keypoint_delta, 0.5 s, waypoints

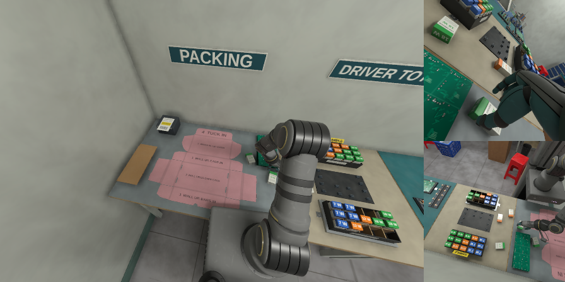R 336 705 359, 1 100 0, 92 -1 -38, 32, tips 12 8 105, 12 70 105, 5 36 62. Base. Camera 752, 0 78 62, 100 0 0

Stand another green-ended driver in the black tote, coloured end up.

R500533500505500497493500502t500505500i501494500m500500500 B500500500
